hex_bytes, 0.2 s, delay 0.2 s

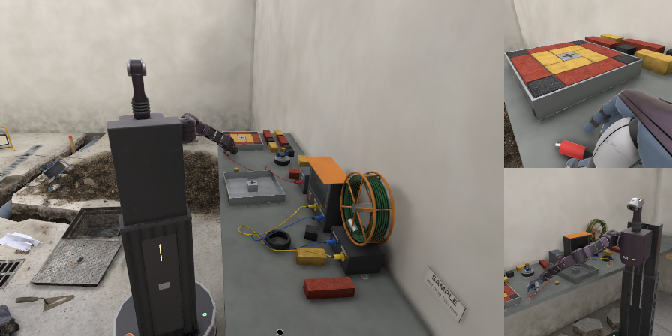R -125 748 1802, -42 77 49, 75 0 66, 21, tips 13 16 104, 13 62 105, 5 36 63, -9 34 55, -18 33 50. Base. Camera 776, 2 43 90, 100 -4 0

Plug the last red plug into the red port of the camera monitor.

7E780081F800800800DB680181C8008017DA801800800800800800800800800800800800800
